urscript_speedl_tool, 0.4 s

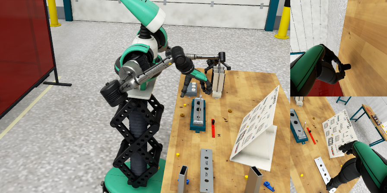R 217 630 1171, -2 100 0, 91 2 42, 96, tips 15 -12 123, 21 106 124, 4 106 125, -13 107 122, -28 104 102. L 488 962 2181, -61 75 26, -39 0 -92, 11, tips 15 -28 124, 15 -64 125, 7 -45 63, -10 -42 56, -22 -42 51. Base. Camera 1012, 0 49 87, 100 0 0

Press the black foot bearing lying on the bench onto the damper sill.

speedl(in_tool([0.000, 0.000, 0.000, 0.00, 0.00, 0.00]), a=5) # right
rq_move(0) # right
set_thumb([0.000, 0.000, 0.000]) # right
set_index([0.000, 0.000, 0.000]) # right
set_middle([0.000, 0.000, 0.000]) # right
set_ring([0.000, 0.000, 0.000]) # right
set_little([0.000, 0.000, 0.000]) # right
speedl(in_tool([0.003, -0.001, 0.005, 0.00, 0.00, 0.00]), a=5) # left
rq_move(255) # left
set_thumb([0.000, 0.000, 0.000]) # left
set_index([0.000, 0.000, 0.000]) # left
set_middle([0.000, 0.000, 0.000]) # left
set_ring([0.000, 0.000, 0.000]) # left
set_little([0.000, 0.000, 0.000]) # left
set_base([0.000, 0.000, 0.000])
